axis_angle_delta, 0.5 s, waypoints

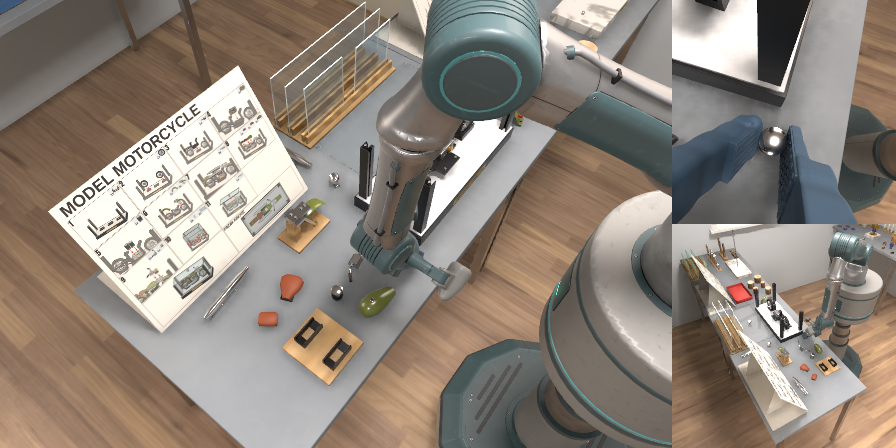R 418 95 783, 0 -50 -86, -100 -1 1, 21. Base. Camera 192 595 1706, 36 -42 -83, -78 -62 -2

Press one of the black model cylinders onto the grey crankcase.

position: 1.0 -1.1 18.9; rotation: 0.51 -0.86 -0.07 0.1; gripper: 1.1
base: 0.0 0.0 0.0
